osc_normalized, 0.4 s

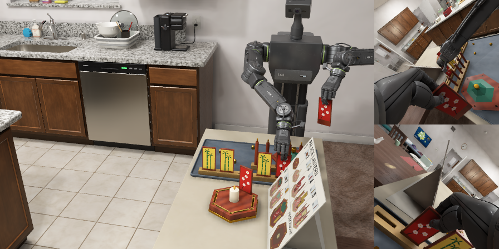R 748 -29 125, 26 -1 -96, 96 -2 26, 2, tips 12 32 105, 17 46 105, 4 46 106, -8 34 56, -18 33 50. L 534 131 303, 3 -1 -100, -86 50 -3, 2, tips 13 -30 104, 18 -45 106, 4 -44 106, -8 -34 56, -18 -33 50. Base. Camera 2255 -92 979, -88 -21 -43, -22 98 -2

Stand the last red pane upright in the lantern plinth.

[-0.003, 0.000, 0.312, 0.000, 0.000, 0.000, 1.00, 0.000, 0.000, 0.000, 0.000, 0.000, 0.000, 0.000, 0.000, 0.000, 0.000, 0.000, 0.000, 0.000, 0.000, 0.000, 0.000, 0.000, 0.000, 0.000, 0.000, 0.000, 0.99, 0.000, 0.000, 0.000, 0.000, 0.000, 0.000, 0.000, 0.000, 0.000, 0.000, 0.000, 0.000, 0.000, 0.000, 0.000, 0.000, 0.000, 0.000]
